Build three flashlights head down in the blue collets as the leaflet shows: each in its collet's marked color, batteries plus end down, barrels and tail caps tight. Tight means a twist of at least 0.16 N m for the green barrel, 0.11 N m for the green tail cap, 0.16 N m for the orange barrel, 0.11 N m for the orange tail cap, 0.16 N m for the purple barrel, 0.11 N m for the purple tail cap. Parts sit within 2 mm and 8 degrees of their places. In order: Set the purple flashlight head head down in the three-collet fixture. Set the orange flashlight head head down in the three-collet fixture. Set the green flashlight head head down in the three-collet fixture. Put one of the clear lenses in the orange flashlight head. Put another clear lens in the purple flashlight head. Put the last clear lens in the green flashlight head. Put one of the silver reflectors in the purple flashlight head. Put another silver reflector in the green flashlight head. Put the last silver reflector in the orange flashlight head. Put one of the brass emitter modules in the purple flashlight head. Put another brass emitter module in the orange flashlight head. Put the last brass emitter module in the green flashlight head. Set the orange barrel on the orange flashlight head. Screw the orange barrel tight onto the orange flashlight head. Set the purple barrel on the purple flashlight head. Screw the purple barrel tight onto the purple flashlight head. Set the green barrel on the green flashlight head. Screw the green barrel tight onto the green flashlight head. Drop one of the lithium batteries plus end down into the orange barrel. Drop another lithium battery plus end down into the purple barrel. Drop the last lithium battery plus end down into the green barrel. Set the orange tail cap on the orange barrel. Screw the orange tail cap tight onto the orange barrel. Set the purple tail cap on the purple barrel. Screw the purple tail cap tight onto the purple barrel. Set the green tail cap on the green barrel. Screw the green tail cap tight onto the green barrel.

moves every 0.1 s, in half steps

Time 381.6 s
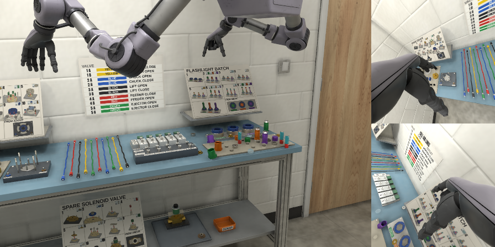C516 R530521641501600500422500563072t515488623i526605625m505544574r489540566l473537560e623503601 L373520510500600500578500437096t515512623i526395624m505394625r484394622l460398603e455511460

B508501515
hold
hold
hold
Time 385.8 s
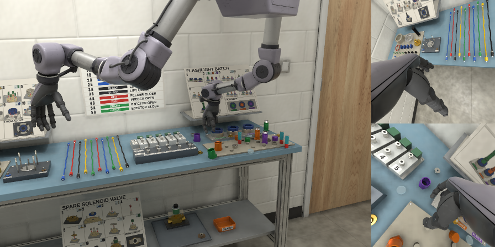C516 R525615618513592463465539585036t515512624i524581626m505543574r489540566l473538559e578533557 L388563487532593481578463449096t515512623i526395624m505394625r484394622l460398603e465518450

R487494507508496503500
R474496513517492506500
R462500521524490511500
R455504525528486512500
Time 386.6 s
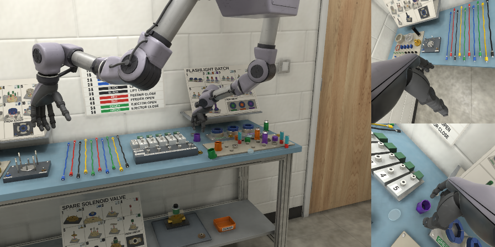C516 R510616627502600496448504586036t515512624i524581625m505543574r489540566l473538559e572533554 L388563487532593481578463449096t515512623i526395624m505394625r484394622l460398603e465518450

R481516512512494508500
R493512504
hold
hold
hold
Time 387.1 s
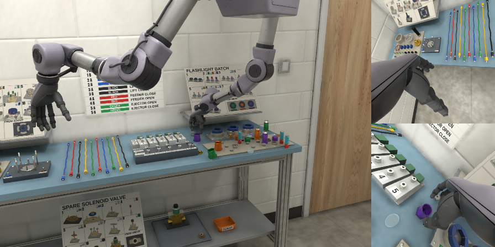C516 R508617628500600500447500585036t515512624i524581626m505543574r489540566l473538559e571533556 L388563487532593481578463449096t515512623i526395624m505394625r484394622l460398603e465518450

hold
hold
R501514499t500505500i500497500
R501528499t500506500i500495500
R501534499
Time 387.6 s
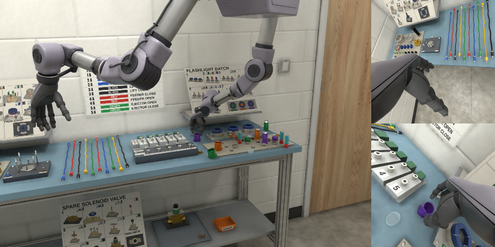C516 R508621628500600500447500585029t515516624i523578626m505543574r489540566l473538559e570533557 L388563487532593481578463449096t515512623i526395624m505394625r484394622l460398603e465518450

R500530500t500504500i500495500
R500520500i500495500
Rt500503500i500495500
Rt500503500i500495500
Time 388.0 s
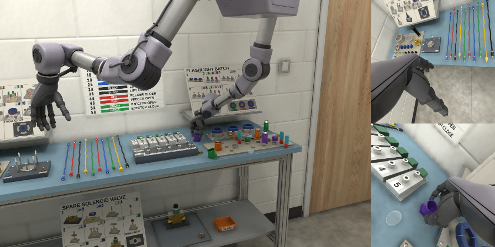C516 R508624628500600500447500585023t515520624i523572626m505543574r489540566l473538559e568532559 L388563487532593481578463449096t515512623i526395624m505394625r484394622l460398603e465518450

R503500500t500503500i500495500
Rt500503500i500495500
Rt500503500i500495500
Rt500499500i500499500
R500498500t500504500i500496499m500500499r500500499l500500499
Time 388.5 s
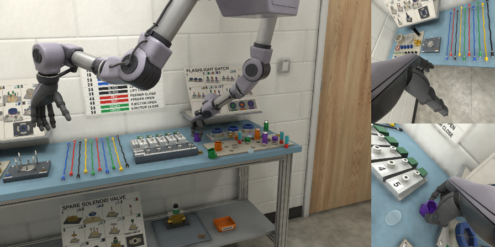C516 R508624628500600500447500585019t515521624i522567626m505543574r489540566l473538559e568532559 L388563487532593481578463449096t515512623i526395624m505394625r484394622l460398603e465518450

R506488503501498499500t500509498i499492497m500500497r500500497l500500497
R517472506t501512498i499490497
R539454516500492500500m500500497r500500497l500500498
R563440523500486500500t502511498i499489497m500500497r500500497l500500498
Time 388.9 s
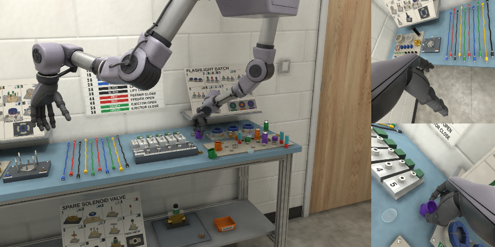C516 R512619629500600500445500584017t514523624i522566625m505544571r489540563l473538557e573533557 L388562487532593481578463449096t515512623i526395624m505394625r484394622l460398603e465518450

R580432530500482500500m500500497r500500497l500500498
R585436530500482500500t502511498m500500497r500500497l500500498
R589446531500480500500m500500497r500501497l500501498
R595458534500480500500
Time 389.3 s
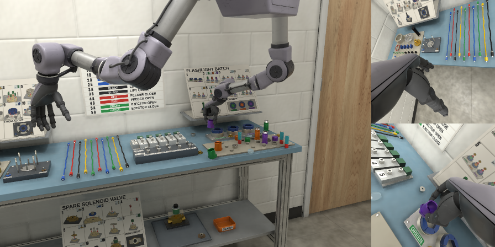C516 R529606636500600501434499575017t514523624i522566625m505544567r489540559l473538554e595532559 L388563487532593481578463449096t515512623i526395624m505394625r484394622l460398603e465518450

R601474538497478500500m500500497r500501498l500501498
R603486538497478500500
R606496538500478500500
R608504539500478500500t503512498m500501498r500501499l500501499
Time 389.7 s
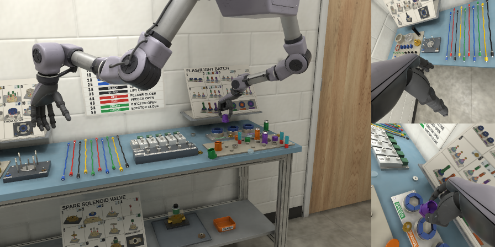C516 R550602643500600500423500564017t514523624i522566625m505544564r488541557l473539552e616524570 L388563487532593481578463449096t515512623i526395624m505394625r484394622l460398603e465518450

R606514538500478500500
R606518541499478501500
R603524535499478501500
R592524534500480500500
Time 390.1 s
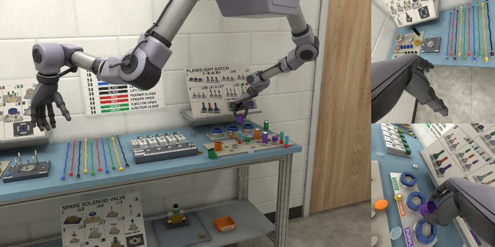C516 R572606651500600500414500551017t515523624i522566625m505545563r488542556l472540551e628513582 L388563487532593481578463449096t515512623i526395624m505394625r484394622l460398603e465518450

R563524523500486500500
R535522514500492500500
R511514503
hold
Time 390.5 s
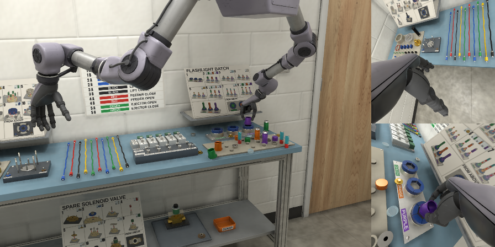C516 R581610654500600501411499545017t515523624i522566625m505545563r488542556l472540551e627510588 L388563487532593481578463449096t515512623i526395624m505394625r484394622l460398603e465518450

R500502500
hold
hold
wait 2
R501500499
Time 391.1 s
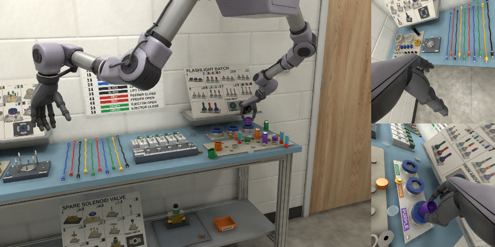C516 R581611654500600501411500545017t515523624i522566625m505545563r488542556l472540551e627510588 L388563487532593481578463449096t515512623i526395624m505394625r484394622l460398603e465518450

hold
hold
hold
R500502500500500497500
R500504500502502496500
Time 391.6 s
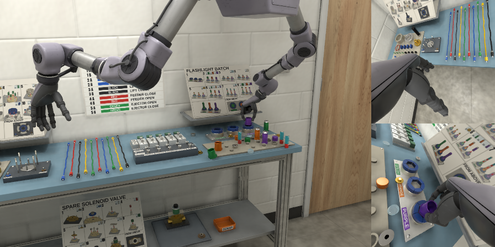C516 R581611654501600501411501545017t515523624i522566625m505545563r488542556l472540551e627510588 L388563487532593481578463449096t515512623i526395624m505394625r484394622l460398603e465518450

R497506500
R499508499
R500510500
R500514500
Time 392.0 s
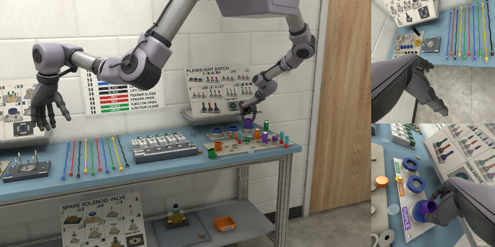C516 R581612654502600501411501546017t515523624i522566625m505545563r488542556l472540551e625512587 L388563487532593481578463449096t515512623i526395624m505394625r484394622l460398603e465518450

R500516500
R500518500
R500512500
hold
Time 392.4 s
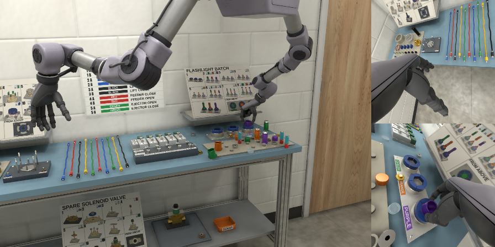C516 R581616654502600501411501546017t515523624i522566625m505545563r488542556l472540551e622514587 L388563487532593481578463449096t515512623i526395624m505394625r484394622l460398603e465518450

hold
Rt501509498i499492498
Rt501503500i500497500
Rt500499500i500501500
hold
Rt500499500
R500498500t500499500i500501500
R499486499t500497500i500503500
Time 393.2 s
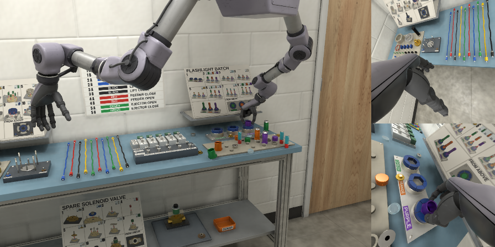C516 R581615654502600501411501546021t515521625i522569625m505545563r488542556l472540551e622514587 L388563487532593481578463449096t515512623i526395624m505394625r484394622l460398603e465518450

R496472493t501494500i501507500m500499503r500499503l500499502
R477468467500498500500t500492500i501510500m500499507r500499505l500499504
R454472436499496501500t500493500i501510500m500498507r500498506l500499505
R437480414499494501500m500500506r500499505l500499505
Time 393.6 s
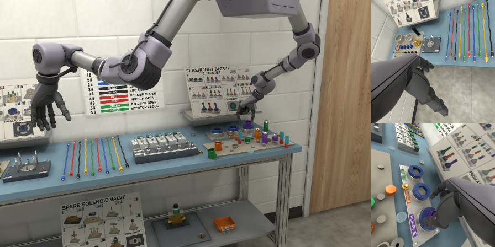C516 R575609646502600501410501544034t515513625i523580625m505543570r489540562l473539556e629512582 L388563487532593481578463449096t515512623i526395624m505394625r484394622l460398603e465518450

R432488410499494501500m500500505r500499504l500499504
R431492408500494500500r500500503
R431494406499494501500
R431496408499492501500
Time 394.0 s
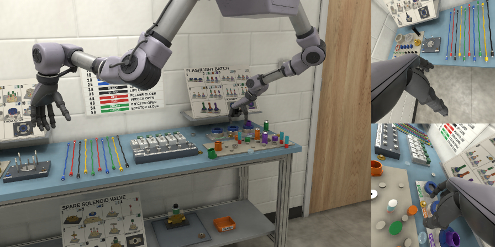C516 R563608629502600501409501541036t515511625i524581625m505543574r489540565l473538559e629517567 L388563487532593481578463449096t515512623i526395624m505394625r484394622l460398603e465518450

R430500407499492501500
R431504408500492503500
R432506410499494501500
R432510410499494501500
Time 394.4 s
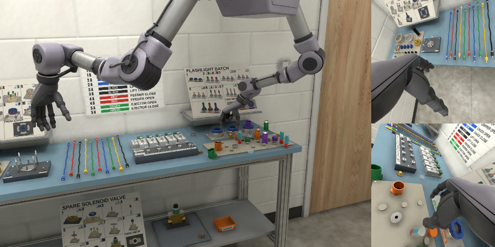C516 R547608608501600500407501536036t515511625i524581625m505543574r489540566l473538559e620524550 L388563487532593481578463449096t515512623i526395624m505394625r484394622l460398603e465518450

R432516413500494500500
R434522411499492501500
R439526417499494501500
R455526440499496501500
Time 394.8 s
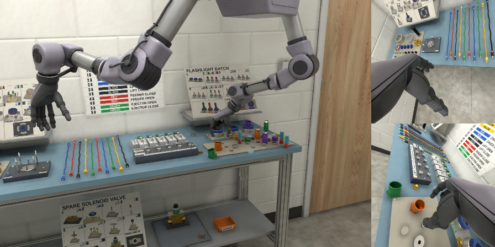C516 R534613590500600500405500532036t515511625i524581625m505543574r489540566l473538559e607528533 L388563487532593481578463449096t515512623i526395624m505394625r484394622l460398603e465518450

R476524465500498500500
R492514488500498500500
R499506496
hold
hold
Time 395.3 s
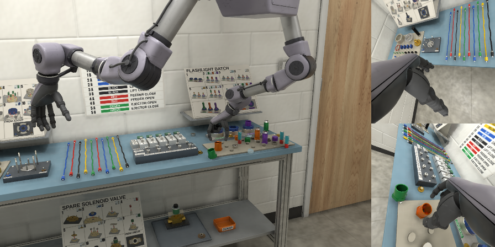C516 R532615588500600500405500531036t515511625i524581625m505543574r489540566l473538559e602528530 L388563487532593481578463449096t515512623i526395624m505394625r484394622l460398603e465518450

R500514500t500501500i500498500
R500528500t500505500i499495500
R500534500
R500530500t500504500i500495500
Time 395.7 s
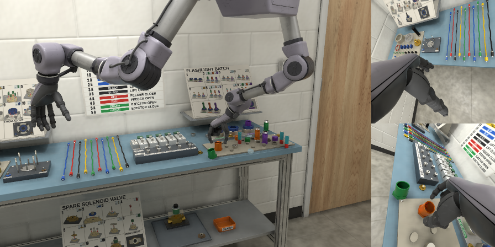C516 R532619588500600499405500531032t515514625i523578625m505543574r489540566l473538559e601529532 L388563487532593481578463449096t515512623i526395624m505394625r484394622l460398603e465518450

R500518500t500503500i500495500
Rt500503500i500495500
Rt500504500i500495500
Rt500504500i500496500
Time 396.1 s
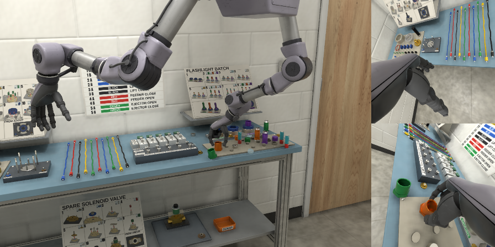C516 R532622588500600500405500531024t515519625i523571625m505543574r489540566l473538559e600530533 L388563487532593481578463449096t515512623i526395624m505394625r484394622l460398603e465518450

R500500500t500505500i500495500
Rt500505500i500495500
Rt500505500i500495500
R501498501t500503499i500497499
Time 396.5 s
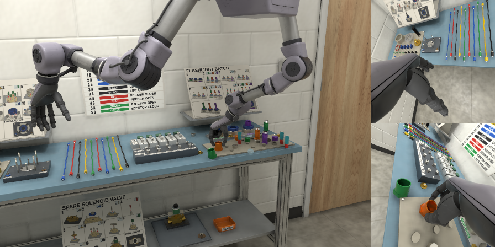C516 R532622588500600500405500531018t515522625i522568626m505543574r489540566l473538559e600530533 L388563487532593481578463449096t515512623i526395624m505394625r484394622l460398603e465518450

R504488510t501507498i500493498m500500499r500500499l500500499
R511476523501502501500t501512497i499489496m500500497r500500497l500500497
R525466553500506500500i499489497
R538462582500510500500t501512498i499489497m500500497r500500497l500500498
